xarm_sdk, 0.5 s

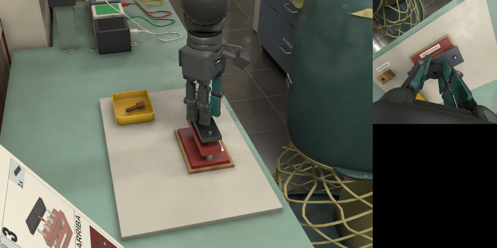R 446 293 113, -1 1 -100, 55 83 0, 28. Camera 491 1051 623, -1 -81 -58, -100 1 0
arm.set_servo_cartesian([446.4, 292.6, 113.4, 179.9, -0.6, 146.4])
arm.set_gripper_position(213)

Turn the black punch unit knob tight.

arm.set_servo_cartesian([445.7, 292.1, 113.2, 180.3, 0.1, 86.3])
arm.set_gripper_position(0)
